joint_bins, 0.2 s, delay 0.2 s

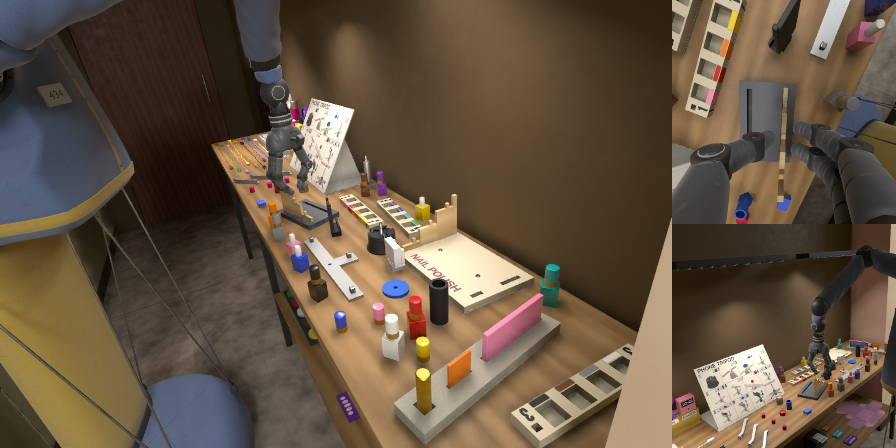R joints 108 2 -120 111 -58 7 -16, 591 136 939, 1 -2 -100, -84 -54 0, 21, tips 0 -22 177, 15 21 178, -15 21 178. Torso joints 759. Base. Camera 639 -932 1323, 5 89 -45, 98 -12 -13

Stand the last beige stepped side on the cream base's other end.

124 128 126 127 131 123 125 34 128 128 128 128 128 128 128 128 128 128 128 128 128
